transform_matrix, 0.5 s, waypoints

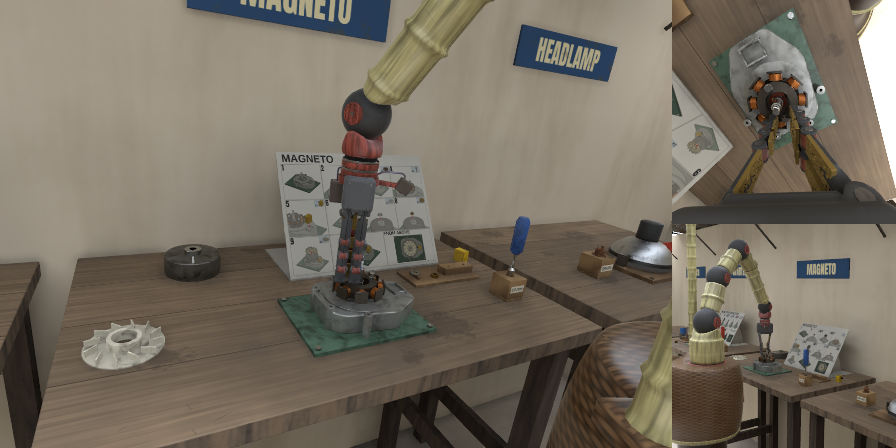R 395 421 103, 0 1 -100, -100 6 0, 19. Base. Camera -292 526 405, 95 -10 -30, -8 -99 10
matrix: -0.057 -0.998 0.000 0.395 -0.998 0.057 0.009 0.421 -0.009 0.001 -1.000 0.103; gripper: 0.019
base: 0.000 0.000 0.000

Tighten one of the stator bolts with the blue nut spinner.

matrix: -0.055 -0.998 0.009 0.393 -0.999 0.055 0.002 0.420 -0.003 -0.009 -1.000 0.110
